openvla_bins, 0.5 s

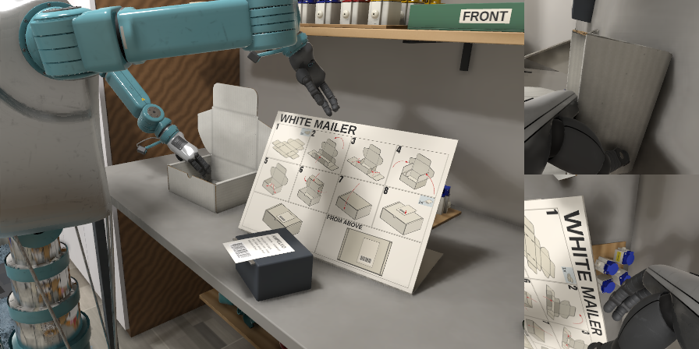R 139 -154 954, 33 83 -46, 54 23 81, 40, tips 15 19 124, 21 75 125, 4 74 125. L -185 -6 1327, 46 65 61, -65 -22 73, 3, tips 18 -39 123, 21 -57 124, 5 -57 124. Base. Camera 1269, 2 -94 -33

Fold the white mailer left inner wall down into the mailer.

128 128 128 128 128 128 107 128 128 128 128 128 128 128 128 128 128 128 128 128 128 128 0 128 128 128 128 128 128 128 128 128 144 117 128
